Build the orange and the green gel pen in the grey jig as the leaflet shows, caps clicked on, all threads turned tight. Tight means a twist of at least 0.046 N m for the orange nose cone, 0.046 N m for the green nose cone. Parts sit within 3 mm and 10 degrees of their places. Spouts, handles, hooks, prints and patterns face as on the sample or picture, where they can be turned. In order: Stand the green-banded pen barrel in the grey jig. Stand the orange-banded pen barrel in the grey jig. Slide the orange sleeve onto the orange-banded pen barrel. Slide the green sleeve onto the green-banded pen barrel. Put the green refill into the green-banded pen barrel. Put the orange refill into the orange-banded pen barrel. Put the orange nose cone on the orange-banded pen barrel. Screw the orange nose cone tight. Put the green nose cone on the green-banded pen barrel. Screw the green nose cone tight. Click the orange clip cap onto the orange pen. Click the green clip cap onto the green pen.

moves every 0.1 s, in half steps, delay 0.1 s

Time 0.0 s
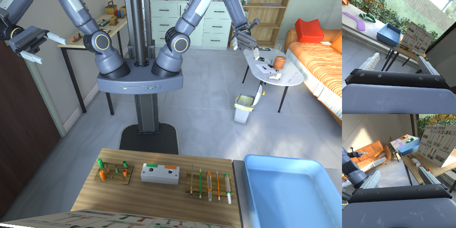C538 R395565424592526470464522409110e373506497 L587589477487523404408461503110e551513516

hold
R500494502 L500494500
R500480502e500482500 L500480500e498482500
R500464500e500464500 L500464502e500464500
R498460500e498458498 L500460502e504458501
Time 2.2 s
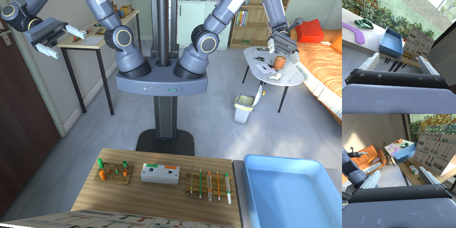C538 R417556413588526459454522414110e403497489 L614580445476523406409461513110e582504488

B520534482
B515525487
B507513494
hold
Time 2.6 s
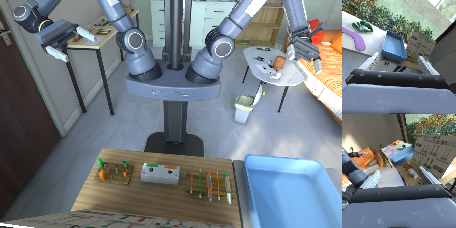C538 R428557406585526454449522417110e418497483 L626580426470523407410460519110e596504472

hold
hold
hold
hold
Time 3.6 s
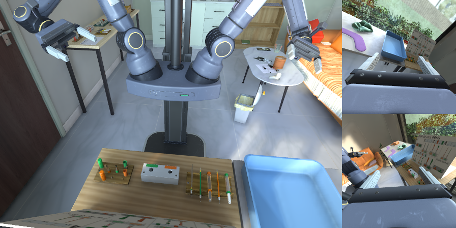C538 R427557407585526454449522417110e419497483 L626580427470523407410461519110e597504471

R512518493504504508460 L491512482506500492460
R521534485509506514460 L482522467511502487460
R529552475515508521500 L474532453517502483500
R536572466519512529460 L463540438519502479460
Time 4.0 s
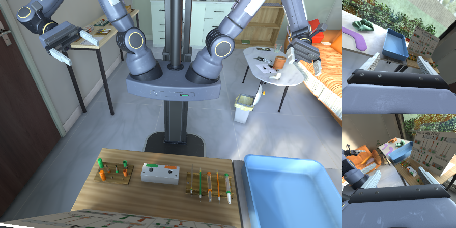C538 R430561405582532453445522419099e420497484 L624583423471529409408465518098e595502470

R542586462520514533460 L451546426519502477460
R540594460520514535460 L442544423517502479460
R538600458520514535467 L434540423513500483467
R536600456514518533500 L427538425510500490500
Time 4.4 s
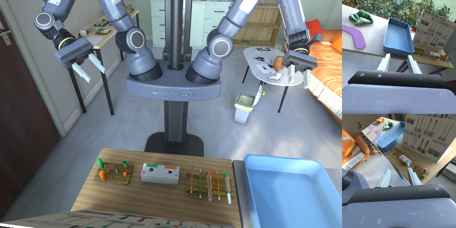C538 R439579397567557453433519428041e419497482 L613592407476545414404478515041e588499468

R532598458507520530500 L421534432508502496500
R528592465503522524500 L415532434508502498500
R527582469499522518500 L413530436510502500500
R523568475497520512500 L417528440514502501500
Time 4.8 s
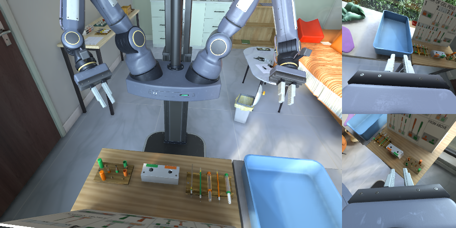C538 R446601387546573450421508439022e413501470 L596600391477552418403482515022e589499466

R519558483494518506500 L421530444520502499500
R516550491492520502500e385602471 L419532446526504497500
R512540491490520500500e391618475 L419534446532504495500
R513528487488518499500 L432532453534504492500e536532452
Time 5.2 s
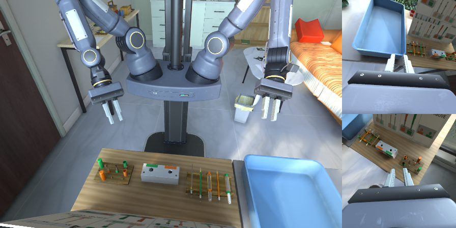C538 R451615383534574442413501451022e396516460 L578608377476564427403480515022e593502460

R510522492490516498500 L450526464530504491500e556546461
R510518496490516496500 L465522470526502491500e556554459
R512520497490516496500 L462524466530502491500
R512522495490516496500 L450532456540502488500
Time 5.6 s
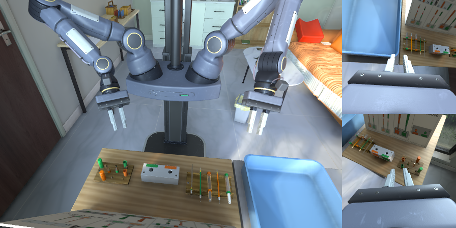C538 R453620381527568432407499463022e381538455 L565614368478581445402483513022e603511450

R510520494490514496500 L446536454547504484500
R508514498492510496500 L446536456551504482500
R506506502496506498500 L452532462549504482500
L458530466547504482500
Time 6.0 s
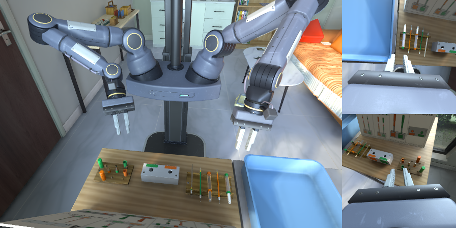C538 R456625380521562425404500473022e377554449 L553622358487596476401489511022e604527426

R500500502 L467526469543502482500
L473520473535502486500
L481512481526502489500
L490506490516500493500
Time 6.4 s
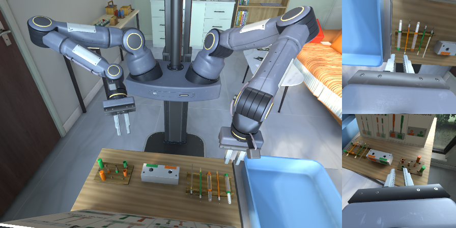C538 R456625380521562424403500474022e377556448 L545628350498600509401497512022e590541405

L494502494508500496500
L498502498504500498500
L500500500
hold
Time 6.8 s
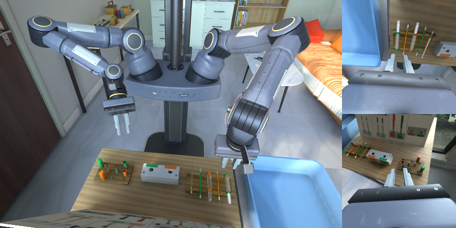C538 R456625380521562424404500474022e377556449 L543629349502598517401500512022e584545400

hold
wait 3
R502498504 L502498504
hold
hold
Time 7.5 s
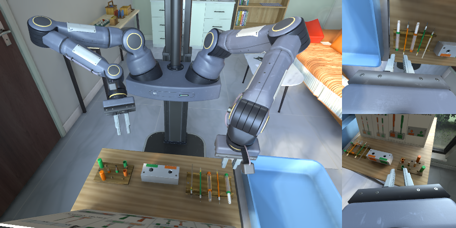C538 R456625380521562424404500474022e377556448 L543629349502598517401500512022e584545400

hold
L500502498
L502508494
L503518488
L505528482
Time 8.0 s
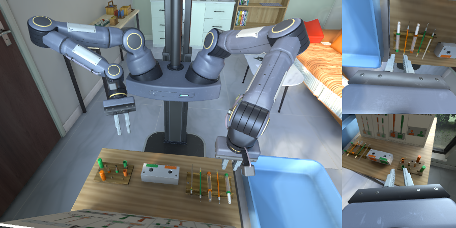C538 R456625380521562424404500474022e377556448 L543630348502598517401500512022e584546399

L505536480
L505540482
L503542488
L502540492
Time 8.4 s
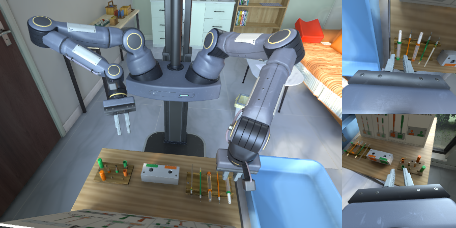C538 R456625380521562424404500474022e377556448 L544637343502598518401500512022e582552396

L502534496
L502530498
L502526500
L500520502
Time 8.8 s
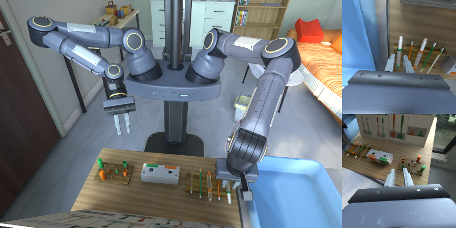C538 R456625380521562424404500474022e377556448 L544646342502598518401500512022e580558395

L500514502
L500508502
hold
hold
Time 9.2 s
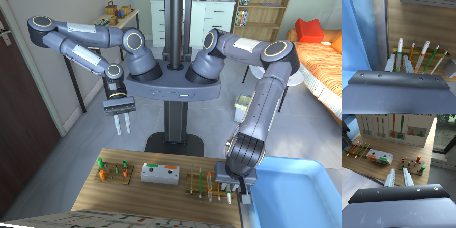C538 R456625380521562424404500474022e377556448 L544649342502598517401500512022e580560394

hold
L500498502500502500487
hold
hold
hold
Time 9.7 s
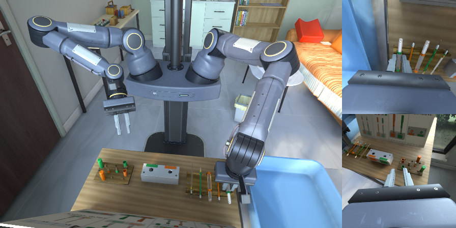C538 R456625380521562424404500474022e377556448 L544649342502598518401500513015e580560394

hold
hold
L502498502498500500497
hold
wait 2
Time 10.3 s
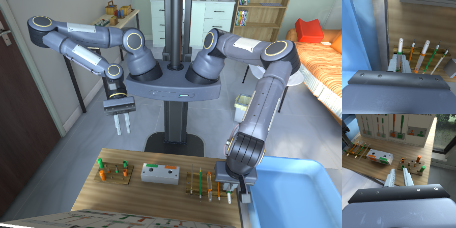C538 R456625380521562424404500474022e377556448 L545649342502599517401500513012e580560394

L500496502
L498490502
L496480502498500500500
L492470502494502500500
L478458501482506503500
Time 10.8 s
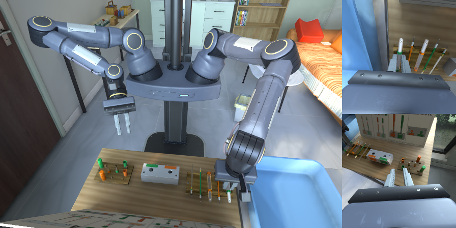C538 R456625380521562424404500474022e377556448 L544647342502599516401500513012e581558394

L460450502472510505500
L442448505460512508500
L430452505454514510500
L420456508451516512500
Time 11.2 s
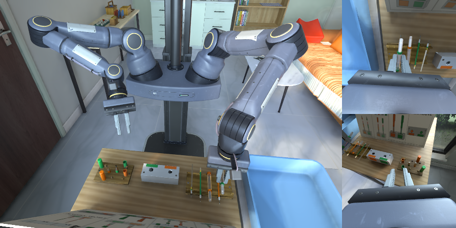C538 R456625380521562424404500474022e377556448 L536638342499600496402500519012e583547399

L418462510451516514500
L420468512453516514500e485456517
L425472513455516516500e480468511
L429476515457516516500e482484503
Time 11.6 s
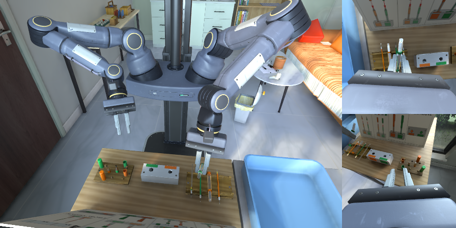C538 R456625380521562424404500474022e377556448 L521630343489593464404500529012e581534404

L433480517461514516500e496512492
L433484517461514518500
L437488515459514520500
L433488517457516524500
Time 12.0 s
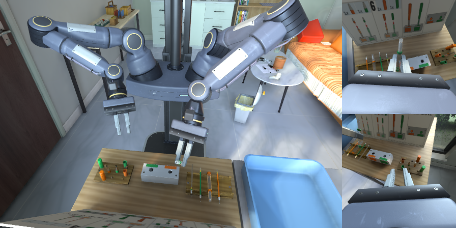C538 R456625380521562424404500474022e377556448 L503625347472573437409500542012e580536403

L429490517455516526500
L433498517455516526500
L439506519457516526500
L451514518463514524500
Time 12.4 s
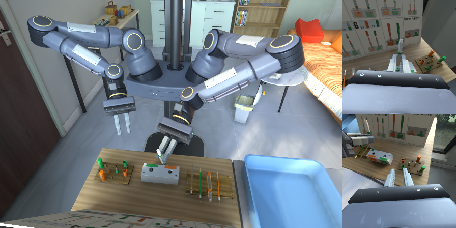C538 R456625380521562424404500474022e377556448 L488624351452543423415499552012e584560395

L467518514471510517500
L482516509482506511500
L494510506492504506500
L500504504496502502500
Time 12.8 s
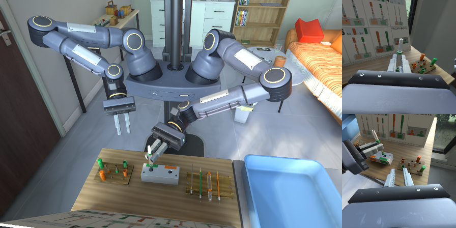C538 R456625380521562424404500474022e377556448 L480628354442519421419499559012e584582394

L500500502
hold
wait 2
L500500502
L500502502
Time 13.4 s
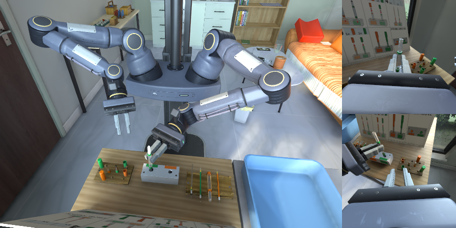C538 R456625380521562424404500474022e377556448 L480628354441517421420500559012e584584395

L500506500
L502508500
L502510500
L500510502
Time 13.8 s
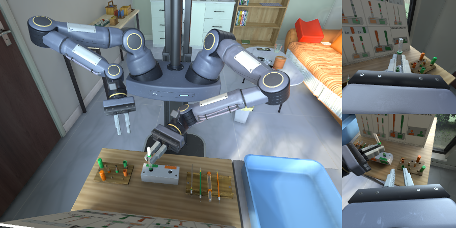C538 R456625380521562424404500474022e377556448 L479630354441518421420500559012e584585395

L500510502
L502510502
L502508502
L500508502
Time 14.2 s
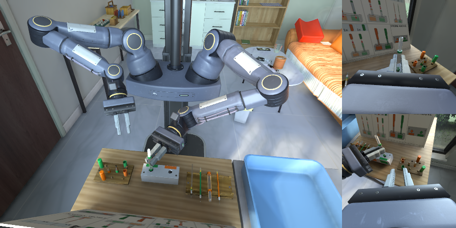C538 R456625380521562424404500474022e377556448 L479633354441518421420500559010e584587395

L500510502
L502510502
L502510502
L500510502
